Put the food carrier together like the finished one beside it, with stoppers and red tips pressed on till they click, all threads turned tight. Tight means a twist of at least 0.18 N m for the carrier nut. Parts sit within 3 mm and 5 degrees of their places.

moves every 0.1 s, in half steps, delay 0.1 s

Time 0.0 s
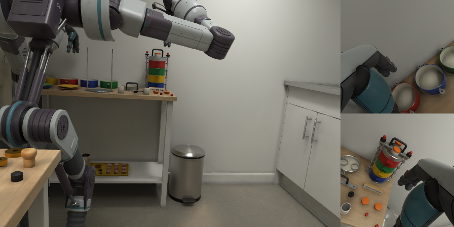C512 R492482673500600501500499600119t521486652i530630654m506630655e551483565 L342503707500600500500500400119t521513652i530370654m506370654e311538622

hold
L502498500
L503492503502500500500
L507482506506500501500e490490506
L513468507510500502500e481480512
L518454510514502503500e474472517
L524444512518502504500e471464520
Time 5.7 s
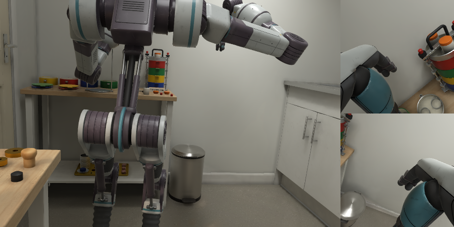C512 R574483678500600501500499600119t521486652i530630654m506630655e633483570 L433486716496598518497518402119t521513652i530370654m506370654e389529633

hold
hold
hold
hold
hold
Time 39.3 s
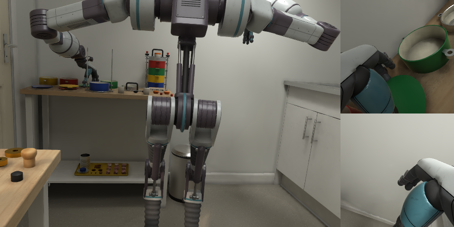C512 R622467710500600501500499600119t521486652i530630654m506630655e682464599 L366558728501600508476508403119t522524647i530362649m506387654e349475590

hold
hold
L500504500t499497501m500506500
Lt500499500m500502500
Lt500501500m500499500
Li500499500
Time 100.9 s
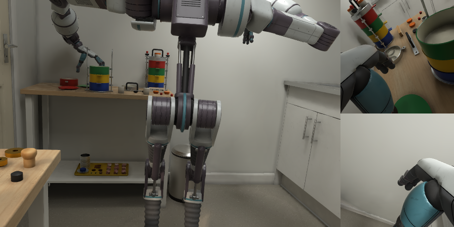C512 R622467710500600501500499600119t521486652i530630654m506630655e682464600 L367536721506600501402506480119t521522647i530362649m506362650e358432621

L488558516500512500500
L494532507502506500500
L498510502
hold
hold
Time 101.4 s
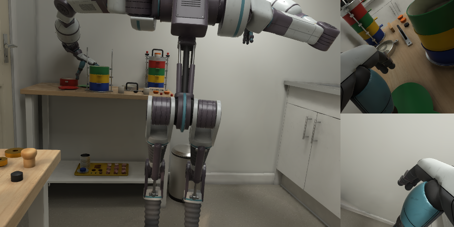C512 R622467710500600501500499600119t521486652i530630654m506630655e682464600 L365546724507600501401507488119t521522647i530362649m506362650e364442632

L500516500
L500532500
L500544498
L500544498500500502500
L500542498
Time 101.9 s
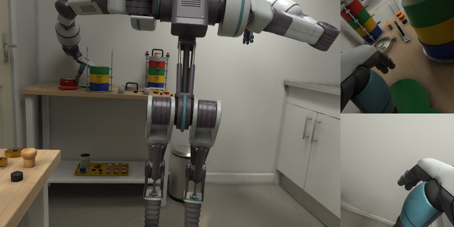C512 R622467710500600501500499600119t521486652i530630654m506630655e682464599 L365554723506600500401506488119t521522647i530362649m506362650e365446634

L498534500
L498520500500500500500
hold
hold
Lt500499500m500508504
Lm499514502
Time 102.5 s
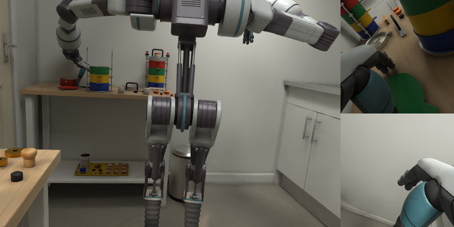C512 R622467710500600501500499600119t521486652i530630654m506630655e682464599 L365559723506600500401505488119t521522647i530362649m506362650e366449635

L500502500m499514502
Lm499514501
Lm500512501
Lm500511501
Lm500511501
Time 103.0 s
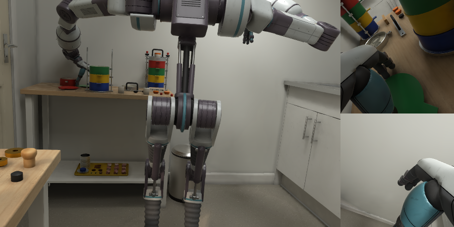C512 R622467710500600501500499600119t521486652i530630654m506630655e682464599 L365559723505600500401505488119t521522647i530362649m505382653e366449635

Lm500511500
Lm500511500
hold
Lt499497501m501508500
Lt499496501
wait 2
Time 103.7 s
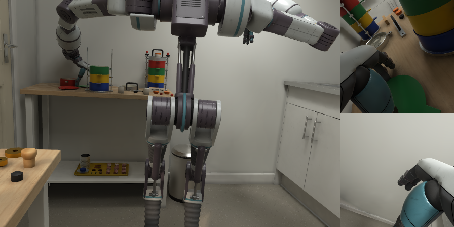C512 R622467710500600501500499600119t521486652i530630654m506630655e682464599 L365559723506600500401506488119t522524646i530362649m505387654e366450635

hold
L500498500
L500494500
L500488500
L500478500
L500460500
L502440500
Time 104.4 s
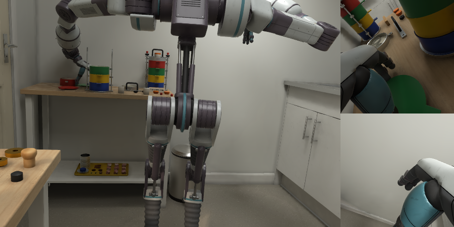C512 R622467710500600501500499600119t521486652i530630654m506630655e682464599 L365556723506600500401506488119t522524646i530362649m506387654e365448634

L502416500
L502398498
L504388493500496500500e472456453
L511386488498492500500e467466435
Re500500500 L517390477498486500500e464464424
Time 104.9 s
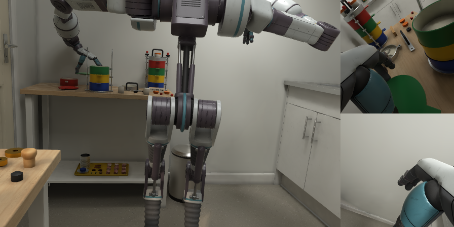C512 R622467710500600501500499600119t521486652i530630654m506630655e682464599 L366532722505600501401505487119t522524646i530362649m506387654e358436622

L523392470500480500500
L532398460500474498500
L537402453500470498500
L538406449500468498500
L540406450500468500500
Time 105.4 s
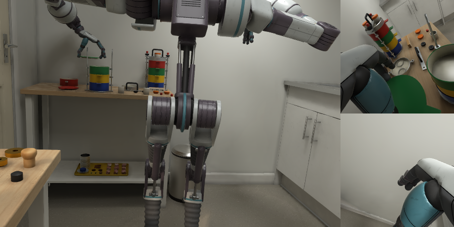C512 R622467710500600501500499600119t521486652i530630654m506630655e682464599 L373505713504600502406505466119t522524646i530362649m506387654e348431595

L540406450498468498500
L542408448498468498500
L543418446498466498500
L543430444500464498500
L546462441500462498500
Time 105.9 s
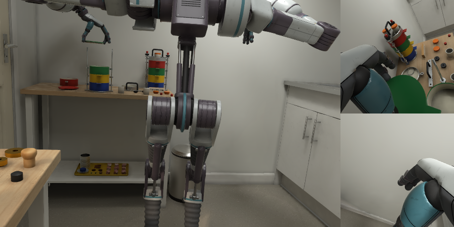C512 R622467710500600501500499600119t521486652i530630654m506630655e682464599 L384482700504600503421505439119t522524646i530362649m506387654e343445574

L546496441500462498500
L543542446498466498500
L534574457498472498500
L520600474500482498500
L508608490
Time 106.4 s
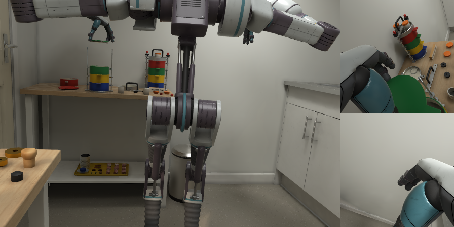C512 R622467710500600501500499600119t521486652i530630654m506630655e682464599 L394489686503600505442505418119t522524646i530362649m506387654e345466559

L502612498e506524475
L500608500
L500588500
L500562500500500500500
L500532500
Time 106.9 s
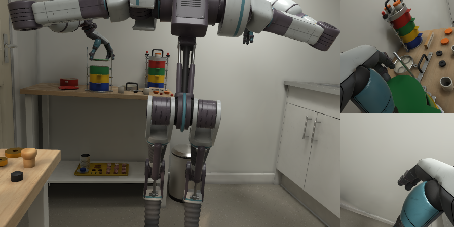C512 R622467710500600501500499600119t521486652i530630654m506630655e682464599 L395513686504600505443506418119t522524646i530362649m506387654e346471555

hold
hold
hold
hold
L500508502502502500500
L501514504502504498500
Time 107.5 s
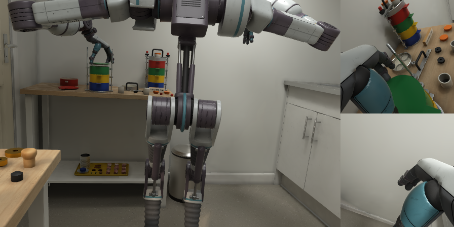C512 R622467710500600501500499600119t521486652i530630654m506630655e682464599 L395518686503600505443506418119t522524646i530362649m506387654e346471555

L501518504
L500514502
L500510500
hold
hold
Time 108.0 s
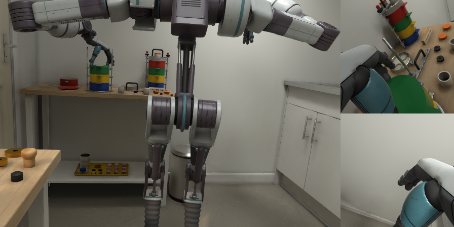C512 R622467710500600501500499600119t521486652i530630654m506630655e682464599 L395521686504600506442507419119t522524646i530362649m506387654e346471555

Lt499499500i500502501m500500501
L497506495i500505503
L495512493i500508505
L494516490i500510505m501500500
L494516492i500511504
L494516492i500512502m500500499
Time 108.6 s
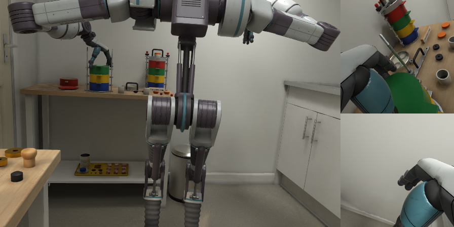C512 R622467710500600501500499600119t521486652i530630654m506630655e682464599 L394524685504600506442507419119t522523646i530373654m506383655e347473553

L494516492i500510500
L495516493i500504500m499500500
L497516495t500487504i500505502m500506501
L498518498t500474507i499515504m500512501
L496518499t500464507i499525504m501516500
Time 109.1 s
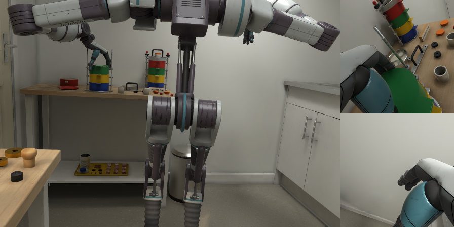C512 R622467710500600501500499600119t521486652i530630654m506630655e682464599 L394527684504600506442508419118t522517648i530377655m505381654e347475552

L497520497i499525503m501516499
L498522500i499529504
Lt500471502i498528504
L500522502m501518500
hold
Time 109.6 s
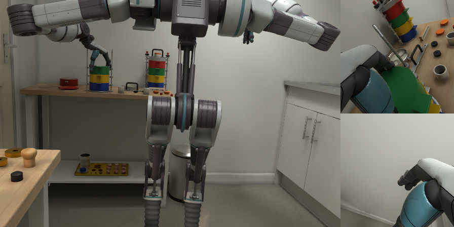C512 R622467709500600501499499600119t521486652i530630654m506630655e682464599 L393527684504600507442508419115t523509652i531371653m505377654e347476551

hold
L499502504t499481502i499524505m501516500
L501500504t499494501i500509503m500506501
L501502504t500501500i500501500m500501500
L502498502t499501500i499501500m500501500
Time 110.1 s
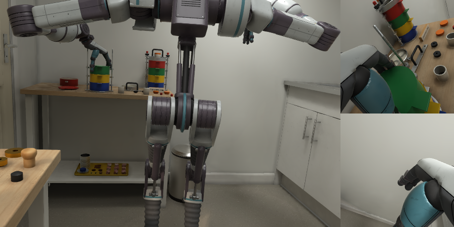C512 R622467710500600501500499600119t521486652i530630654m506630655e682464599 L393527684505600507442508419118t525509652i532368652m505374654e348476551

L500478502t499501500i499501500m500501500
L497450505498496502500t499500500m501500500
L489418512498490502500t499501500i500498498m500498500
L480402518498484500500t499505499i500493496m501493499
L466398525498476500500t498509496i499489493m500491497
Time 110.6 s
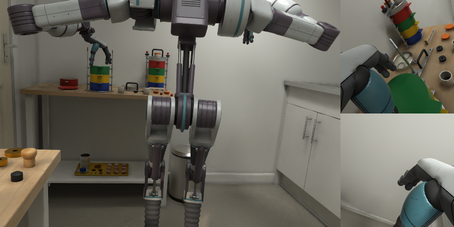C512 R622467710500600501500499600119t521486652i530630654m506630655e682464599 L392515685504600506446507416119t524513652i531368651m505372654e347474553

L456402531498470500500t498510495i499487492m500490496e490462524
L451406534498466502500t499508496m500493496
L451410536498464502500
L450426538498462502500t502503499i500499500
L448444540498462502500t500501499i500501501
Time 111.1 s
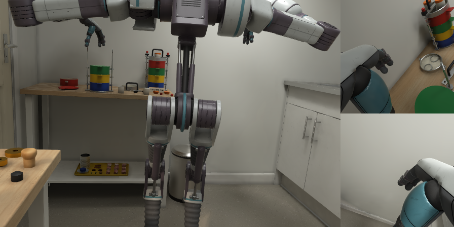C512 R622467710500600501500499600119t521486652i530630654m506630655e682464599 L380490694503600505472505404119t522525647i530353643m506361649e345466559

L446472539498462502500t499498499i500503502
L444496539498460500500i500503502
L446522539498460502500i500503502
L446542539500462502500i500503502
L446560539500462502500i500503502
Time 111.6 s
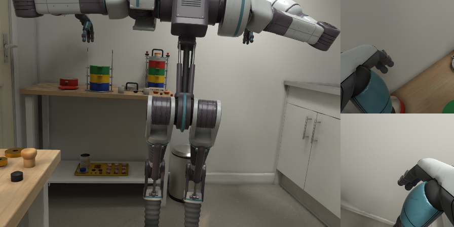C512 R622467710500600501500499600119t521486652i530630654m506630655e682464599 L366487704502600502507502400119t521523646i530357645m506360649e343456566

L447572537500462502500i500503502
L445578537499462504500
L445580537499460504500i500502501
L446578539500460502500
L447580537500462502500
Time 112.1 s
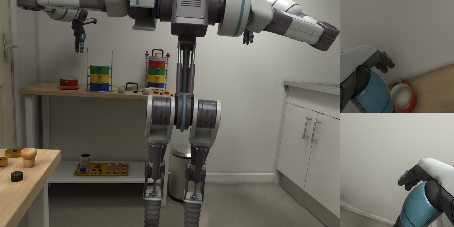C512 R622467710500600501500499600119t521486652i530630654m506630655e682464599 L350507715500600501544501410119t521523646i530361648m506360649e344444576

L447580537499462504500e509452568
L447580537499462504500
L447580537500462502500
L445578537502462502500
L445578535499460504500
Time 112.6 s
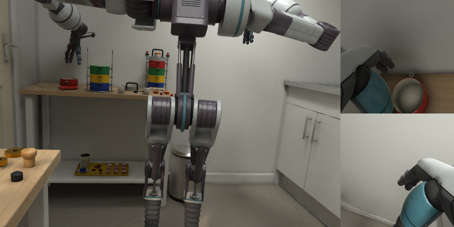C512 R622467710500600501500499600119t521486652i530630654m506630655e682464599 L336526725499600500572501431119t521523646i530361648m506360649e348432597

L449576534499464504500
L463566527499474504500
L476554515502484502500
L489532504502492502500
hold
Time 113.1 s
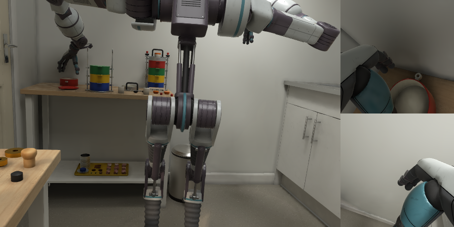C512 R622467710500600501500499600119t521486652i530630654m506630655e682464599 L327541731497600500585502447119t521523646i530361648m506360649e355431614

hold
hold
L500516500t500500501i500501501m500502501
L500532502i500499500m501500500
L500544500t500492503i500504502m500503501
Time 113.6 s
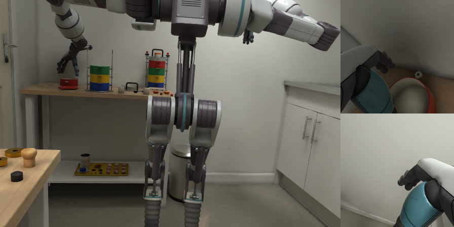C512 R622467710500600501500499600119t521486652i530630654m506630655e682464599 L327543730496600500585503447119t521523647i530361648m506361650e355432615

L502544500502500498500t500499501i500501501m500501501
L500540500t500495501i500503501m500501500
L500532500t500488504i500508503m500504501
L502518500t500499500i500502501m500501500
Lt500494502i500505502m500503501
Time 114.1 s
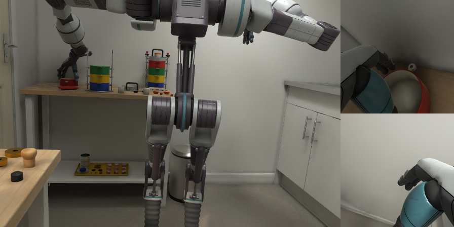C512 R622467710500600501500499600119t521486652i530630654m506630655e682464599 L328553730497600501585503447119t521513650i530368651m506365651e356435619

Lt500490502i500507502m500504501
Lt500506498i500497499m500498500
Lm500497500
Lt500513496i500492497
Lt500501501i500500501m500502502
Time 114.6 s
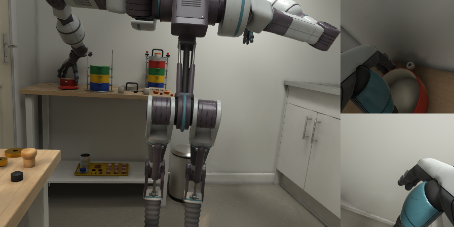C512 R622467710500600501500499600119t521486652i530630654m506630655e682464599 L328552730497600501585503447119t521518649i530365650m506364651e356435619

Lt500493504i500506504m500507504
Lt500489505i500510505m500510503
Lt500488504i500511504m500511502
Lt500489502i500503501m500511500
Lt500501500i501500500m500500501
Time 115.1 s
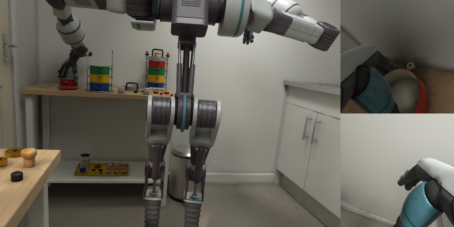C512 R622467710500600501500499600119t521486652i530630654m506630655e682464599 L328552730497600501585503447119t521512652i530371654m506374654e356435619

Lt500493502i500505502m500501501
Lt500484504i500512504m500505501
Lt501475505i499516504m500508500
hold
Lt501474505i499518504m500509500
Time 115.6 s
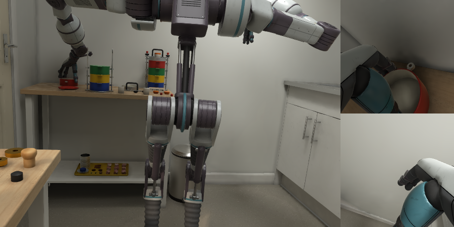C512 R622467710500600501500499600119t521486652i530630654m506630655e682464599 L328552731497600501585503447119t521512652i530371654m506375655e356435619

Li499517504
Lt500474505
hold
L500502498
L500498498
L500482498
L502460498498502500500
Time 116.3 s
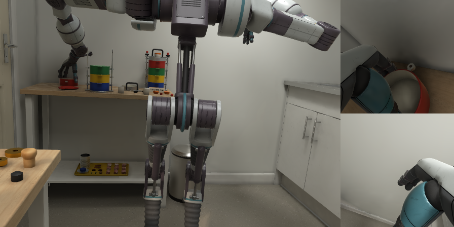C512 R622467710500600501500499600119t521486652i530630654m506630655e682464599 L328552730497600501585504447119t521514652i530373654m505376655e356435618

L514436491500510500500
L532418478500520500500i498509502m502508500
L545410465498530500500e463496401
L552410460498536500500
L554414459498538498500
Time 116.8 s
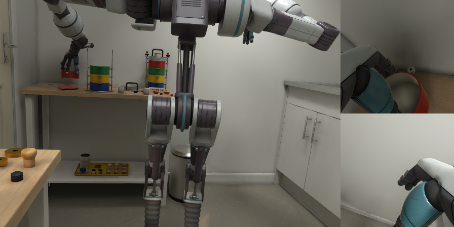C512 R622467710500600501500499600119t521486652i530630654m506630655e682464599 L333536727496600501577504437115t521511653i530376655m505375655e351432604

L556414459498540498500
L558414460498540498500
L558414460498538498500
L558414460498538498500
L556414459498538500500
